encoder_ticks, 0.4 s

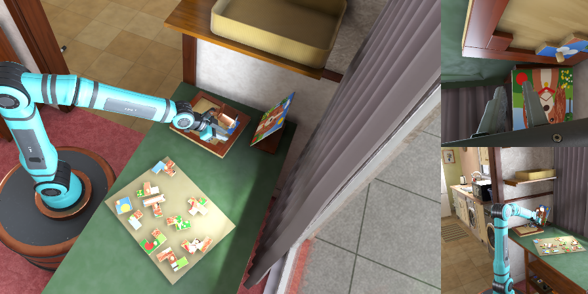R joints -16 2 114 -10 14 12, 786 198 91, 75 17 -64, -22 98 0, 22. Camera 783 -594 1239, 0 54 -84, 99 13 8
1866,2069,3343,1936,2211,2180,22

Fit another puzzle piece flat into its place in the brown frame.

1922,2019,3398,1531,2287,2684,22
